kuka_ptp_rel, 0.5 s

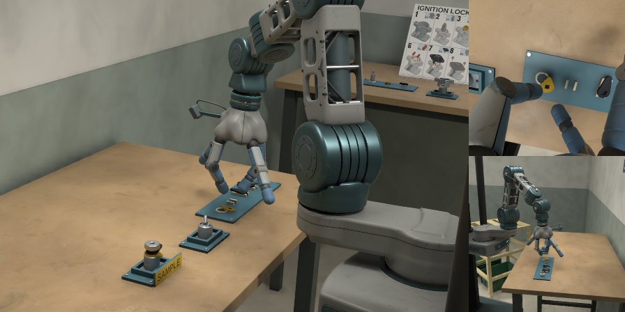R joints -17 47 8 121 -8 51 88, 508 -74 62, 3 9 -100, -36 -93 -9, 24, tips 0 -21 157, 124 0 138, 0 22 158, -124 0 138. Torso joints 561. Camera -353 1112 594, 56 -77 -31, -80 -60 6

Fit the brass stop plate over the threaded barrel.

PTP_REL {A1 2.23, A2 1.56, A3 3.95, A4 2.30, A5 -5.13, A6 -5.35, A7 -1.01}
GRIP(18.5)
SET_thumb({thumb_x 0.0, thumb_y 6.6, thumb_z 0.3})
SET_index({index_x -4.7, index_y 0.0, index_z 5.3})
SET_middle({middle_x 0.0, middle_y -6.5, middle_z -0.8})
SET_ring({ring_x 4.0, ring_y 0.0, ring_z 3.1})
